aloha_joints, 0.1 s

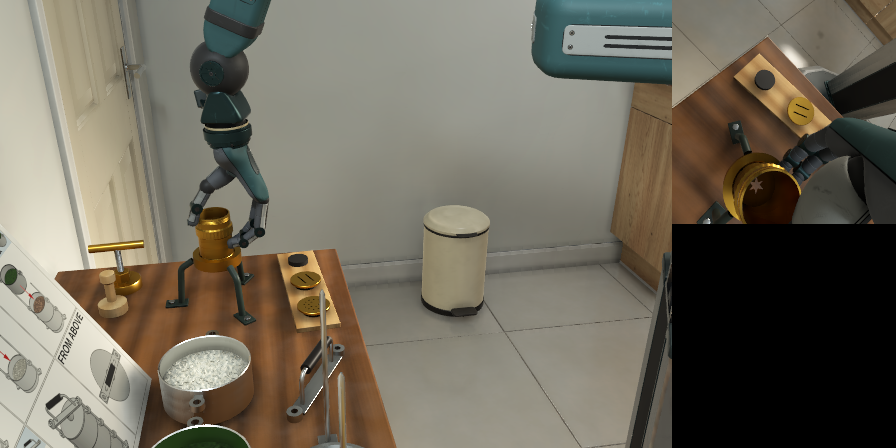R joints -17 66 90 25 164, 570 149 978, 48 32 -82, -68 -44 -58, 52, tips 13 12 124, 22 82 125, 5 75 124. Torso joints 935. Base. Camera 61 868 1371, 37 -83 -41, -92 -39 -3
[-0.291, 1.150, 1.577, 0.444, 2.854, 0.54, 0.013, 0.012, 0.124, 0.022, 0.082, 0.125, 0.005, 0.075, 0.124, 0.935, 0.000, 0.000, 0.000]

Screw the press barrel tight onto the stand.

[-0.279, 1.150, 1.586, 0.418, 2.858, 0.56, 0.013, 0.010, 0.124, 0.022, 0.084, 0.125, 0.005, 0.077, 0.124, 0.935, 0.000, 0.000, 0.000]
